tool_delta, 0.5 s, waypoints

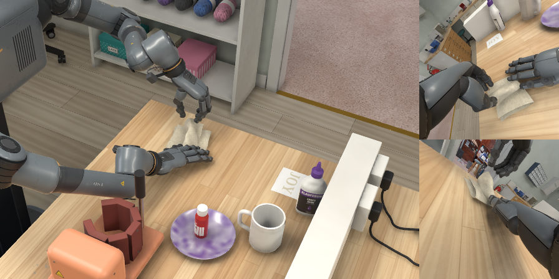R -38 1153 1144, 21 96 17, 76 -27 59, 27, tips 57 103 74, 33 141 98, 6 153 102, -22 144 97. L -5 1035 1271, -6 100 1, -98 -6 21, 26, tips 17 -26 123, 25 -69 124, 6 -68 124, -14 -66 121. Camera 1982, 3 66 75, 100 -5 0

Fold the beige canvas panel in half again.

R499498503502500500498t500500500i499496504m500500500r500499501 L502460491476500501500t500499500i500501500m500500500r500497500
